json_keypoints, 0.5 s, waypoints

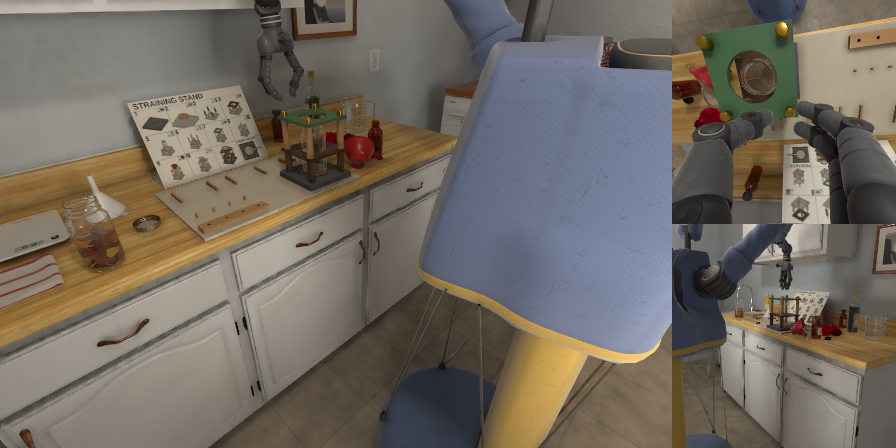R 733 -104 1213, -8 -7 -99, 42 90 -10, 28, tips 0 -26 177, 15 25 178, -15 25 178. Base. Camera -37 776 1426, 48 -71 -52, -84 -54 -2
{"arm": {"points": [742.1, -95.5, 1332.0, 722.7, -126.0, 1215.1, 743.0, -82.7, 1210.3], "thumb": [0.0, -25.8, 176.8], "index": [15.2, 24.8, 178.3], "middle": [-15.2, 24.7, 178.0]}, "base": [0.0, 0.0, 0.000]}

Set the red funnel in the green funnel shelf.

{"arm": {"points": [697.2, -225.4, 1317.7, 642.7, -234.8, 1208.5, 683.7, -212.8, 1196.7], "thumb": [0.0, -26.1, 177.0], "index": [15.2, 25.6, 178.4], "middle": [-15.2, 25.1, 178.1]}}
